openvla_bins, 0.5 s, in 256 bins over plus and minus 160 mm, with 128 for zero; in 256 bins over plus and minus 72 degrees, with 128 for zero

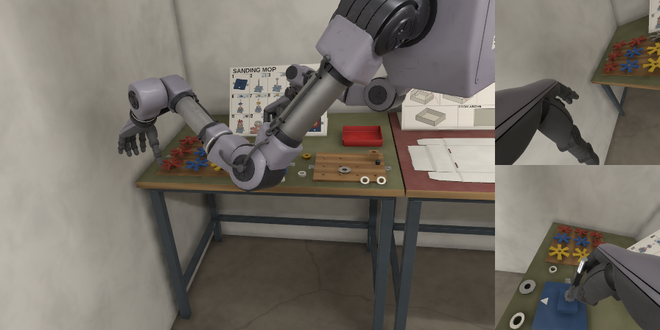R 91 -116 1430, -6 99 16, -86 -13 50, 0, tips 16 37 124, 21 58 126, 5 45 63, -12 43 55, -28 40 51. L -270 -26 1093, 10 88 47, 65 30 -70, 96, tips 15 12 123, 26 -105 124, 5 -106 125, -16 -106 122, -40 -102 103. Base. Camera 1494, -10 -88 -47

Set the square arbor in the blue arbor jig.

129 135 132 128 128 128 0 128 128 128 128 128 128 128 128 128 128 128 128 128 128 128 128 128 128 128 128 128 255 128 128 128 128 128 128 128 128 128 128 128 128 128 128 128 128 128 128
